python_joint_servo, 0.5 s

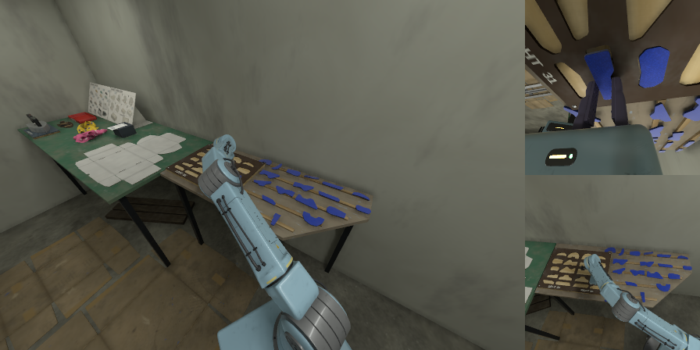R joints -17 63 -47 57 17 89 99, 733 -10 42, 1 1 -100, 53 -85 0, 20. Torso joints 420. Head -26 38. Camera 18 147 620, 71 -35 -62, -44 -90 0
arm.servo_j([-0.301, 1.098, -0.817, 0.996, 0.297, 1.549, 1.734])
arm.gripper.move(0.020)
torso.move(0.420)
head.move(-0.455, 0.663)

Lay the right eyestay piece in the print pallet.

arm.servo_j([-0.305, 1.105, -0.813, 1.013, 0.312, 1.522, 1.737])
arm.gripper.move(0.017)
